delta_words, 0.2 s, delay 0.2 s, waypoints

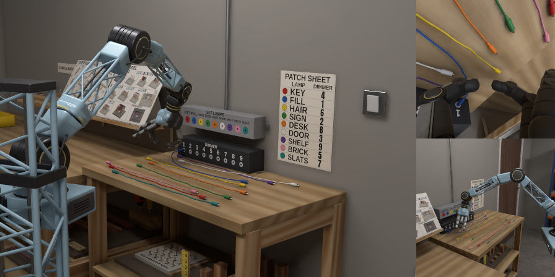R -194 496 2426, -27 93 25, -94 -31 11, 23, tips 0 -24 158, 30 122 159, 0 22 160, -30 124 157. Base. Camera 573, 0 19 98, 100 -1 0

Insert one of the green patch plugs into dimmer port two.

R left 60 up 10 near 69 tipaway 2 ccw 32 tipright 9 open 1t500499500i500503497m500501500r500500500 B500500500
